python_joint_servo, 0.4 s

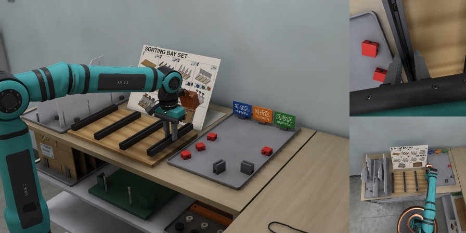R joints 29 -4 109 0 75 -17, 540 -262 63, 0 0 -100, 21 98 0, 23. Base. Camera -685 -935 827, 79 42 -44, 45 -89 -5
arm.servo_j([0.502, -0.075, 1.906, 0.002, 1.303, -0.295])
arm.gripper.move(0.023)
base.move(0.000, 0.000, 0.000)

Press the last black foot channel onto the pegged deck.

arm.servo_j([0.501, -0.065, 1.936, 0.001, 1.273, -0.294])
arm.gripper.move(0.000)
